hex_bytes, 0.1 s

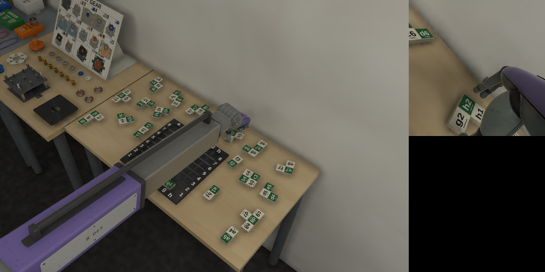R 135 1070 984, 1 100 1, 45 -2 89, 68, tips 14 6 122, 24 89 123, 6 89 123, -9 32 78, -18 32 70. Base. Camera 1907, 2 74 67, 100 -2 0

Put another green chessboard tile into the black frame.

80D801836800800800426800800800800800800800800800800800800800800800800800800
